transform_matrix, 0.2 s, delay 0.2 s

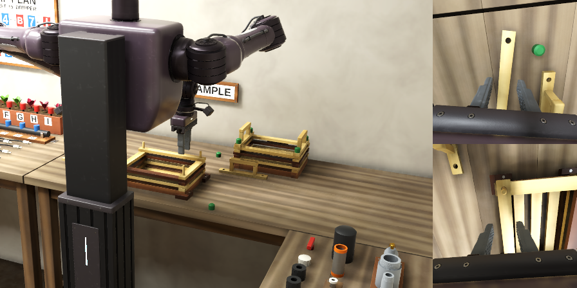R 357 -39 901, 1 0 -100, -100 -2 -1, 38. L 296 327 842, 0 0 -100, 99 -17 0, 41. Base. Camera -1244 -744 1535, 89 33 -33, 36 -93 4
right matrix: 0.018 -1.000 0.005 0.357 -1.000 -0.018 0.001 -0.039 -0.001 -0.005 -1.000 0.901; gripper: 0.038
left matrix: 0.172 0.985 0.004 0.296 0.985 -0.172 -0.001 0.327 0.000 0.004 -1.000 0.842; gripper: 0.041
base: 0.000 0.000 0.000

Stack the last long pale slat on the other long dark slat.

right matrix: 0.027 -1.000 -0.004 0.401 -1.000 -0.027 0.000 -0.124 0.000 0.004 -1.000 0.928; gripper: 0.034
left matrix: 0.173 0.985 0.004 0.296 0.985 -0.173 -0.001 0.326 0.000 0.004 -1.000 0.842
